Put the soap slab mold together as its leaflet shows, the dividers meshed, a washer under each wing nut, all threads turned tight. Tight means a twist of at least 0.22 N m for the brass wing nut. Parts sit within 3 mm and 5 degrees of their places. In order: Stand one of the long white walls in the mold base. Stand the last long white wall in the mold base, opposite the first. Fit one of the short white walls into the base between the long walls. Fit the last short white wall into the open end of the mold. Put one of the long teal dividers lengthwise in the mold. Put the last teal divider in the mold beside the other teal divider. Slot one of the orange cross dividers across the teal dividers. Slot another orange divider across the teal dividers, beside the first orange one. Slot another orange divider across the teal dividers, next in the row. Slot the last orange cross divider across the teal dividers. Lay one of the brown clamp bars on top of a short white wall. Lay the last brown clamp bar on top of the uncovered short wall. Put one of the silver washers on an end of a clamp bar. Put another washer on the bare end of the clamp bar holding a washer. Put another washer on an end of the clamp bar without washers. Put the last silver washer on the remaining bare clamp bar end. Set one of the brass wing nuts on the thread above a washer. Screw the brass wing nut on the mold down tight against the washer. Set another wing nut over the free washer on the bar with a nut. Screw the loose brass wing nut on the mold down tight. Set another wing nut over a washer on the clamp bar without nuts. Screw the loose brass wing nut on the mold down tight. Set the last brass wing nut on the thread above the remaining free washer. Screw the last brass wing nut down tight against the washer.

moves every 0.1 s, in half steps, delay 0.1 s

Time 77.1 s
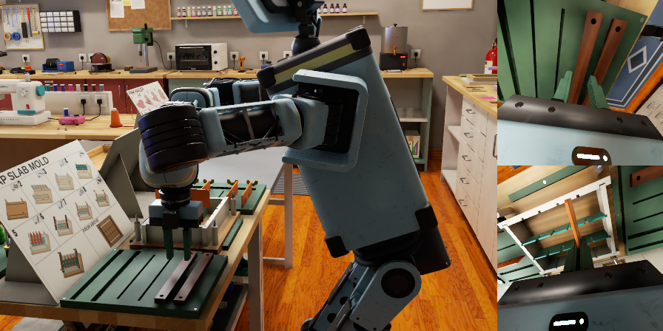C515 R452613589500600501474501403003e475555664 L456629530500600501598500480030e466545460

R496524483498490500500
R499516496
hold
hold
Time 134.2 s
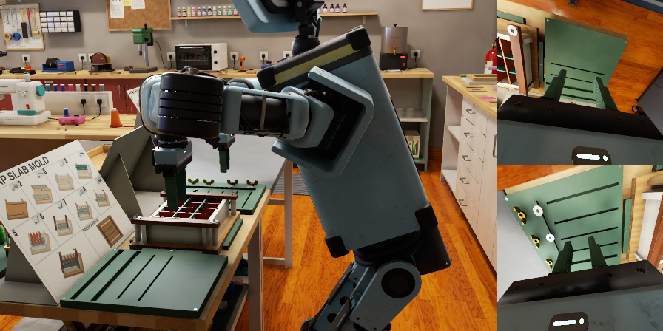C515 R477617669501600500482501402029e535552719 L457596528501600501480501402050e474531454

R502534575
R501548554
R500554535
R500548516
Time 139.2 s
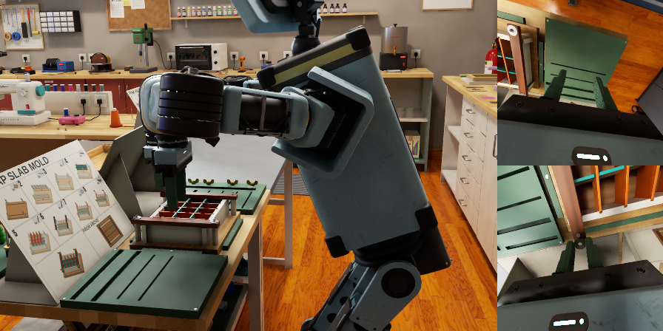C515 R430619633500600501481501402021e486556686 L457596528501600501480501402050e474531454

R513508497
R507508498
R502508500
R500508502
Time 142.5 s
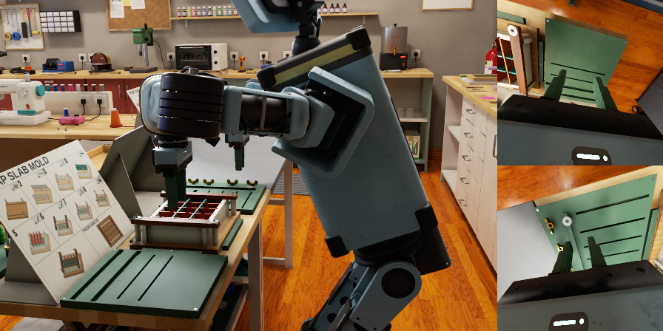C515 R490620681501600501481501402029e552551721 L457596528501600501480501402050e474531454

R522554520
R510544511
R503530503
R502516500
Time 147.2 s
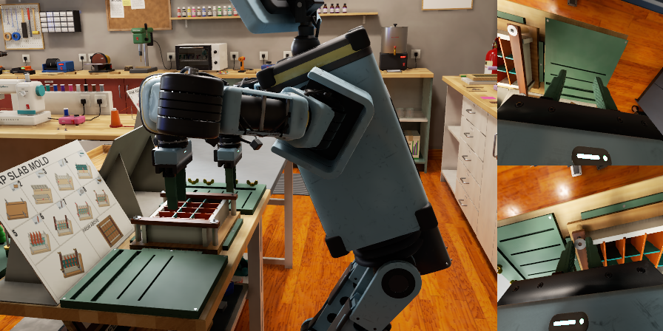C515 R483620623500600501481501402021e498560699 L457596528501600501480501402050e474531454

R502508500
R500508500
R500508500
hold
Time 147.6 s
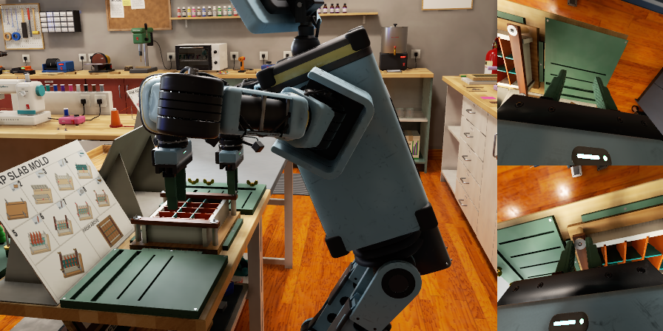C515 R484621623500600501481501402021e498561699 L457596528501600501480501402050e474531454

hold
hold
R500502500
R500506500502500500510
R500506500502500500508
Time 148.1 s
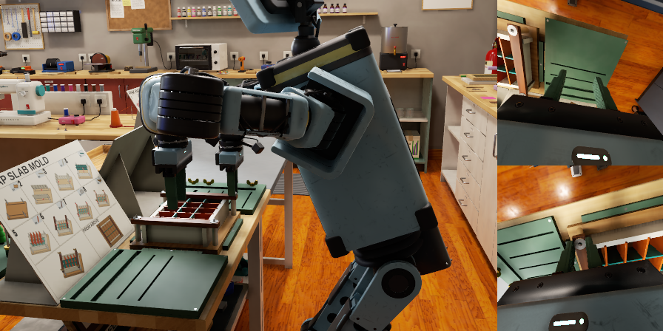C515 R484622623500600501481501402021e498561699 L457596528501600501480501402050e474531454

hold
hold
R500496500
R500486500
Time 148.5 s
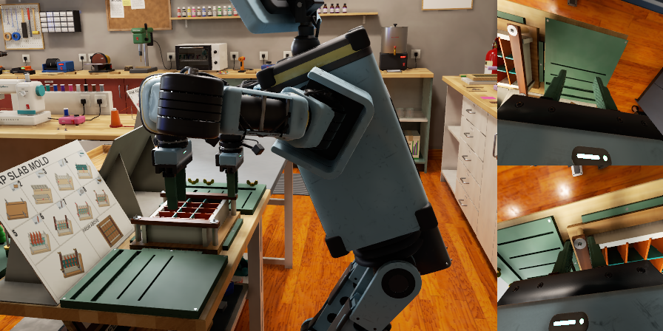C515 R484623623500600502481502402029e498562698 L457596528501600501480501402050e474531454

R499476506
R498474533
R497478561500500500495e552472548
R495486577e569474554
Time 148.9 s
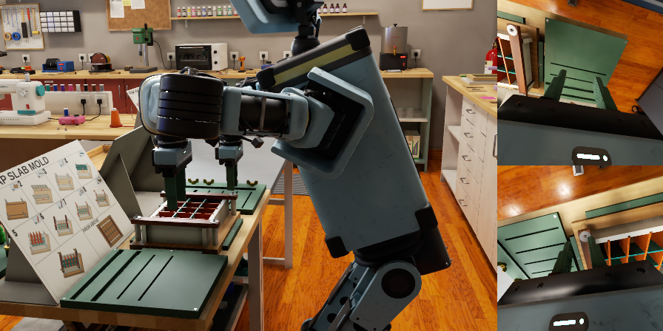C515 R483618628500600502481502402029e500559701 L457596528501600501480501402050e474531454

R496494581e578484552
R495498587e584488550
R494500598e590488545
R495500604e593488540
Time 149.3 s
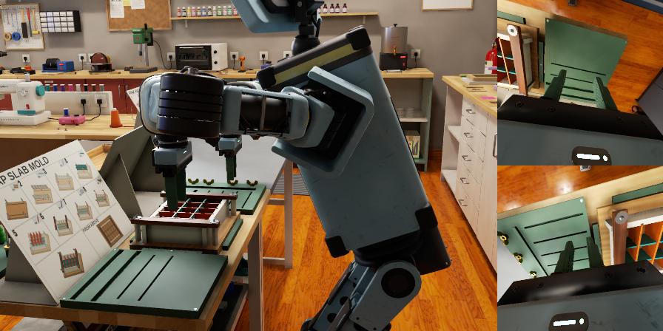C515 R482617647500600501481501402024e517555713 L457596528501600501480501402050e474531454

R494500606500500500500e591488531
R494500606
R492500605
R492504605
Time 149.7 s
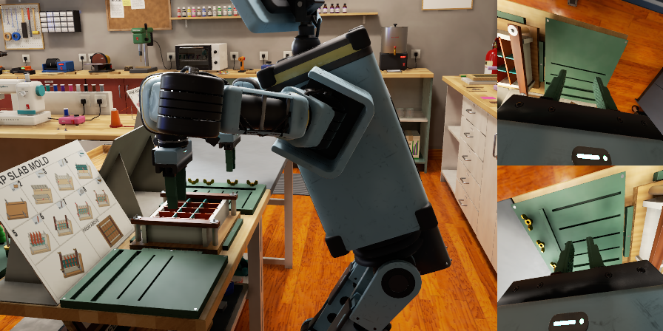C515 R481617670501600501481501402024e537552720 L457596528501600501480501402050e474531454

R493506601
R496518592
R497532580
R496546559
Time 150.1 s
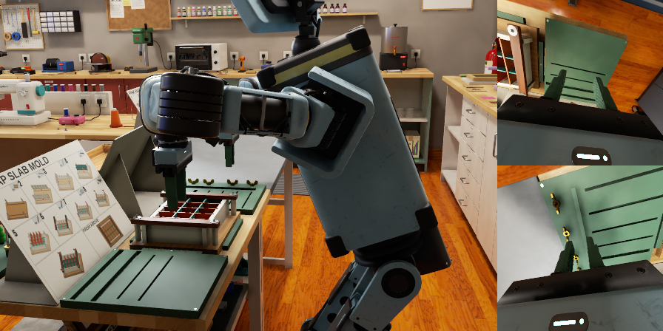C515 R480620691501600501481501402024e549551721 L457596528501600501480501402050e474531454

R497554536
R498550516
R500536506
R500516502
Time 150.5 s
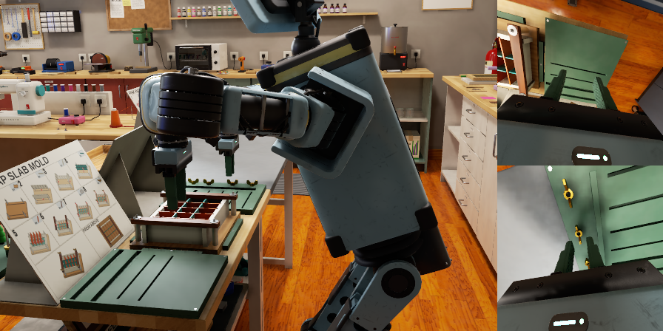C515 R479630698501600501481501402024e550553721 L457596528501600501480501402050e474531454

R500504500
hold
hold
R504508499
R509516498500498500500
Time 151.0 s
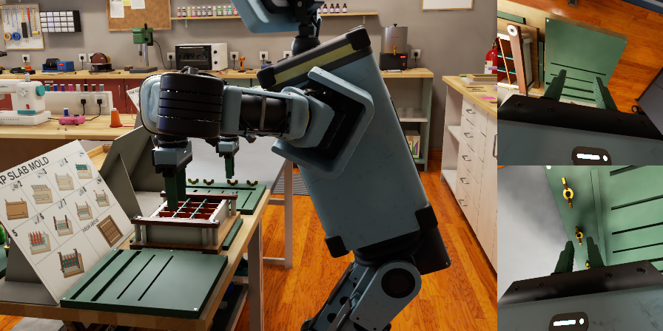C515 R479632698501600501481501402024e550554721 L457596528501600501480501402050e474531454

R511524499
R507528498
R502522499
R500512500
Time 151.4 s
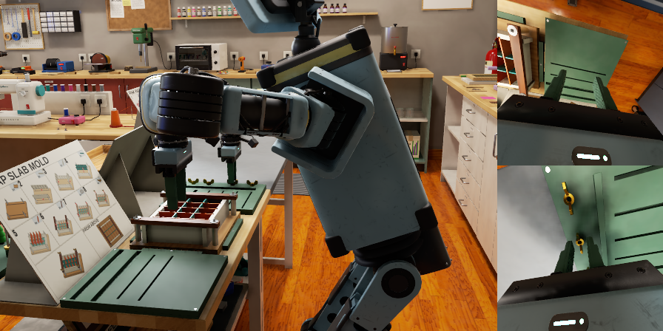C515 R481637698501600501482501402024e550555721 L457596528501600501480501402050e474531454

R500506500
hold
hold
R500500500500500500476
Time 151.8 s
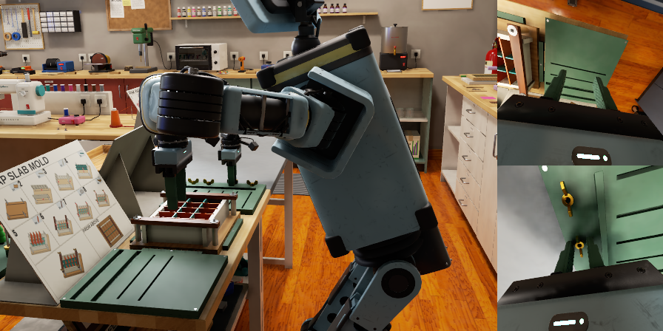C515 R481638698501600501482501402024e549555721 L457596528501600501480501402050e474531454

hold
hold
hold
R500498500
R500488500
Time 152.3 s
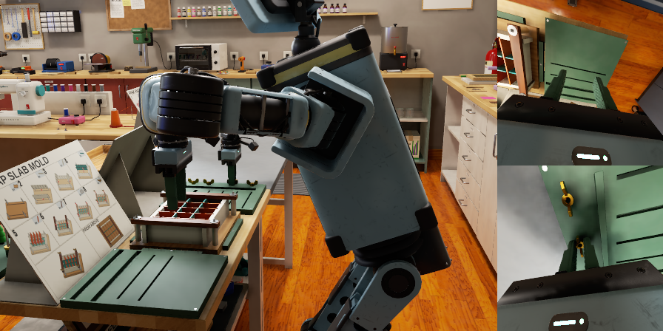C515 R481638698501600501482501402014e549555721 L457596528501600501480501402050e474531454

R499474498
R491462479
R479456460e477488500
R467462442
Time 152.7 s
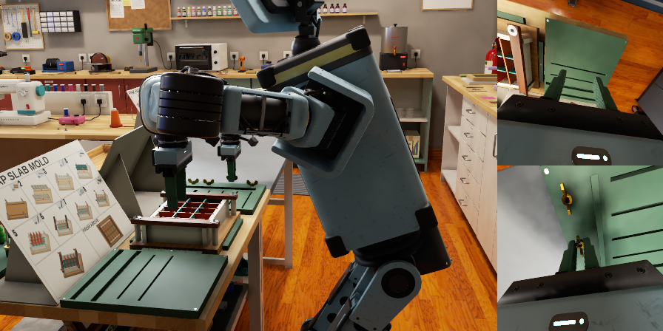C515 R481633696501600501482501402014e550554721 L457596528501600501480501402050e474531454

R462474429
R460484420
R457488417
R455488415
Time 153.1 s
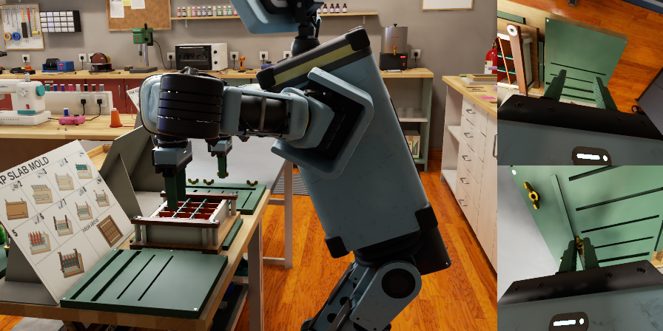C515 R473627681501600501482502402014e537554720 L457596528501600501480501402050e474531454

R454486412
R453486408
R453488408e412500457
R453486408
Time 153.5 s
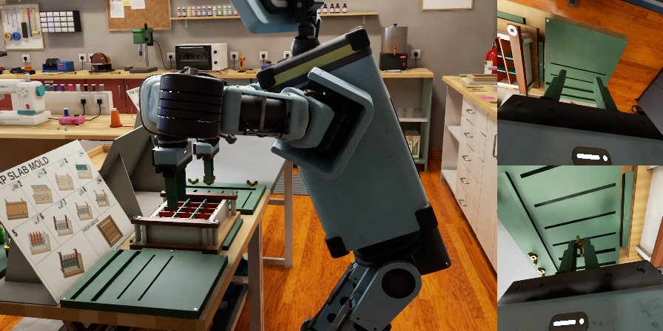C515 R463624662501600502482502402014e519556713 L457596528501600501480501402050e474531454

R454486410
R452486410
R452486410
R452486410
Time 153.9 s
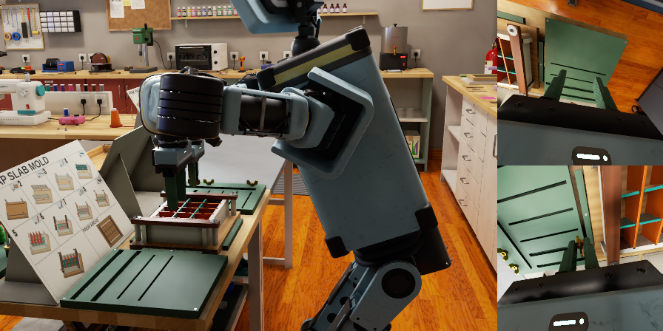C515 R452621642501600502482502402014e500556701 L457596528501600501480501402050e474531454

R452486410
R453486408e439492421
R454488410
R454488410
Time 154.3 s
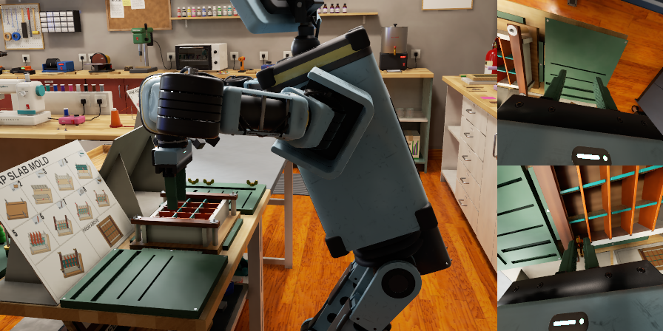C515 R442618622501600502482502402014e485556685 L457596528501600501480501402050e474531454

R454488410498502500500
R452486410
R454488412500500502500
R458490419
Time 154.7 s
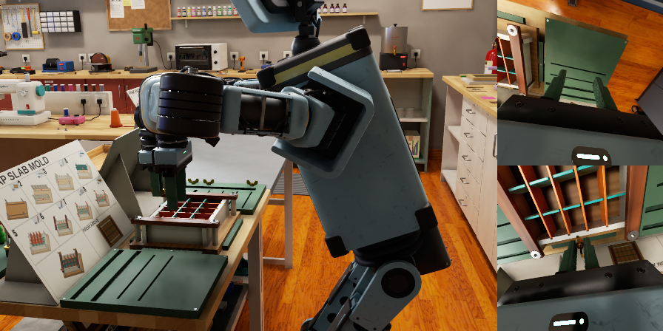C515 R431615602501600501481502402014e475555665 L457596528501600501480501402050e474531454

R462492429
R463502433
R467512440
R479522462
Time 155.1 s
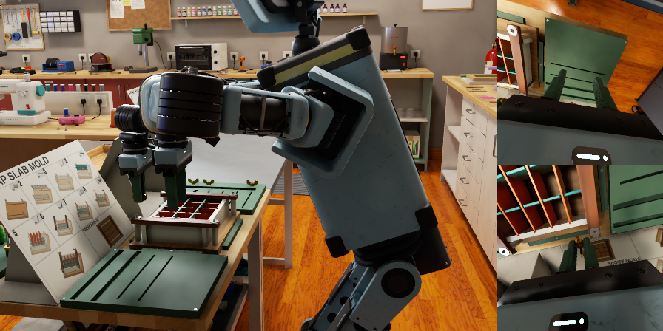C515 R423614585501600501481502402014e471555645 L457596528501600501480501402050e474531454

R490522483
R497516495
hold
hold
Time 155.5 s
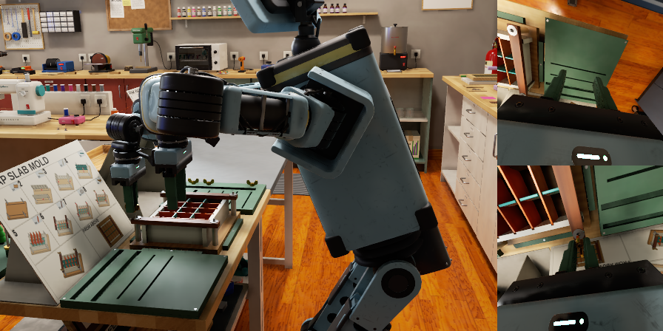C515 R420618580500600501481501402014e471557637 L457596528501600501480501402050e474531454

hold
R506500500
R515502498
R513508499
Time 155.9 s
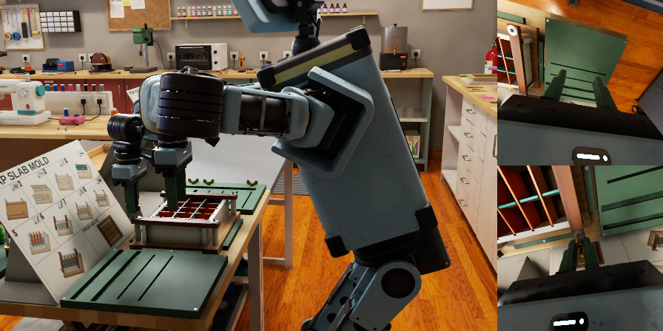C515 R421618579500600501482501402014e471557638 L457596528501600501480501402050e474531454

R506510500
R502510499
R500508500500506500500
R500504500500542500500
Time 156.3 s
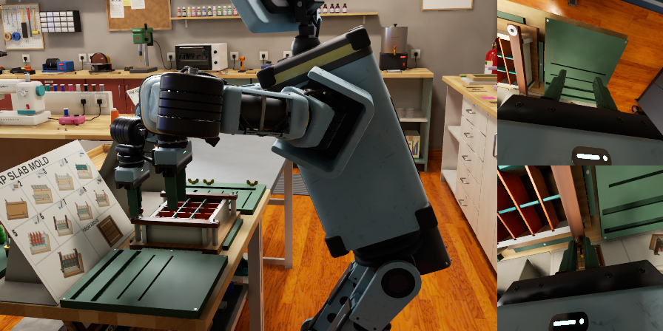C515 R422620579500600502481502402014e471558639 L457596528501600501480501402050e474531454

R500502500500582502500
R500500500500600502500
R500500500500596500500
R500500500500560500500
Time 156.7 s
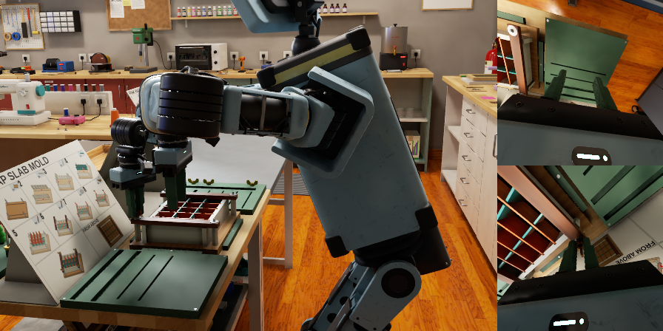C515 R422621579500600502429501430014e471559639 L457596528501600501480501402050e474531454

hold
R498500500500504500500
hold
hold
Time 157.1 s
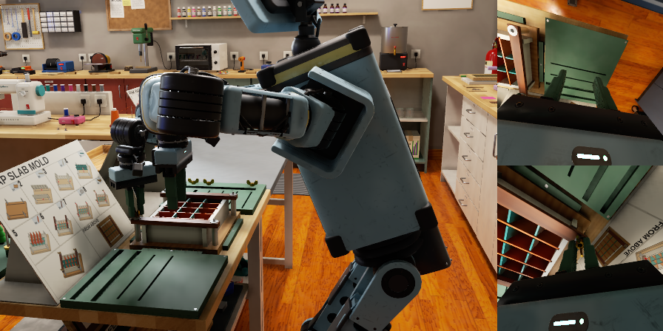C515 R422621579500600502417501444014e471559639 L457596528501600501480501402050e474531454

R500500500500500500526
hold
hold
hold
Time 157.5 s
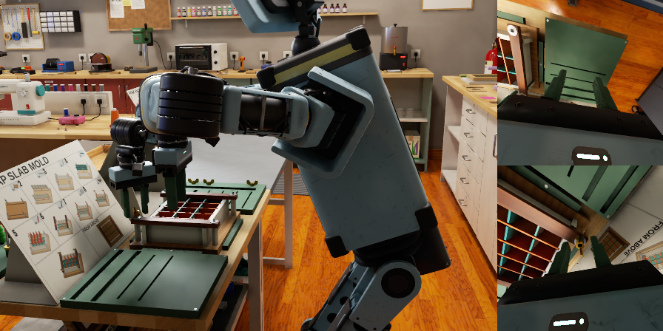C515 R422621579500600502417501444040e471559639 L457596528501600501480501402050e474531454

R499500504
R495500521500496500500
R492500541500494502500
R507500545500492500500
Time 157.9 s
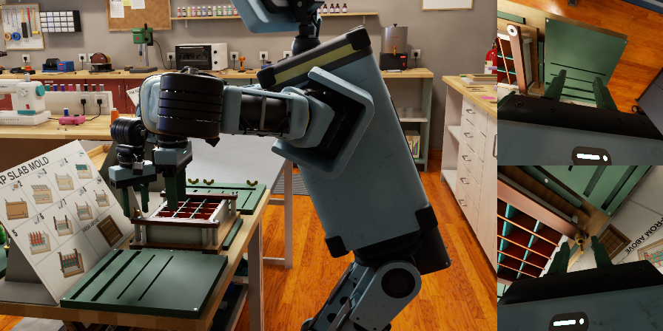C515 R422621582500600502418501442040e471559640 L457596528501600501480501402050e474531454

R526500537500492500500
R536500519500492500500
R543500502500492500500
R542500482500494498500
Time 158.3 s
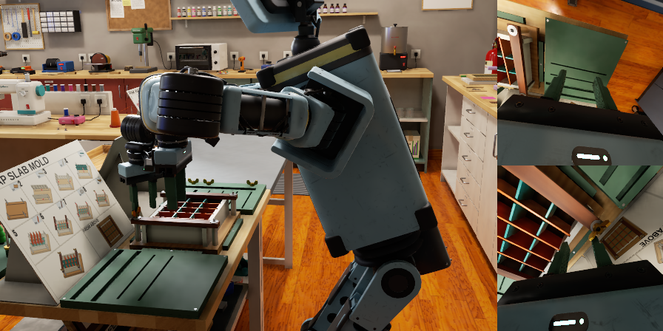C515 R427621589499600502422500437040e472559651 L457596528501600501480501402050e474531454

R533500467500494498500
R517500457499492498500
R501500455498492500500
R481500462500492500500
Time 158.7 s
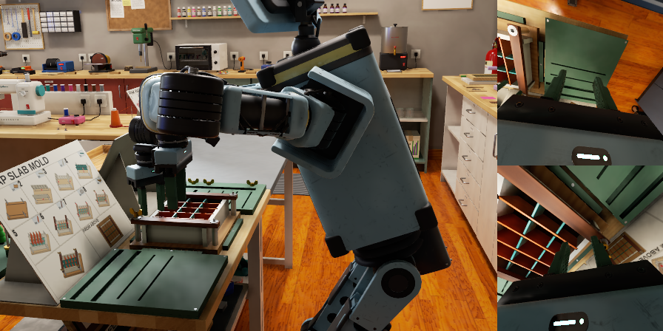C515 R432621582500600501425500434040e472559649 L457596528501600501480501402050e474531454

R465500475500492500500
R458500496500492500500
R456500520500492500500
R460500535500492502500
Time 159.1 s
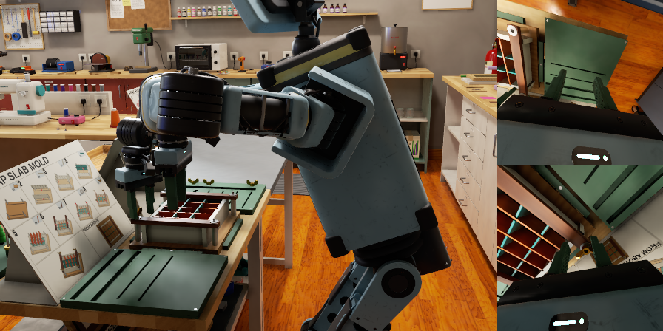C515 R425621578500600502429501429040e471559640 L457596528501600501480501402050e474531454

R468500544500494502500
R493502546500494500500
R517502539500492500500
R534500527500492500500
